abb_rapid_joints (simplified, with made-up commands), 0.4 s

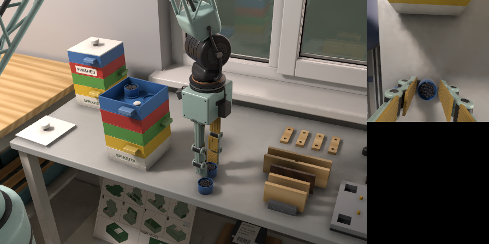R joints 35 35 126 0 18 64, 523 -347 40, 0 0 -100, 99 -16 0, 50. Torso joints 37. Base. Camera -321 -714 739, 76 39 -52, 44 -90 -3
MoveAbsJ [35.2,35.1,126.4,0.4,18.4,63.6], v10, fine, tool0;
g_MoveTo 49.5;
Set_torso [37.0];
Set_base [0.0,0.0,0.0];

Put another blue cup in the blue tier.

g_MoveTo 36.5;
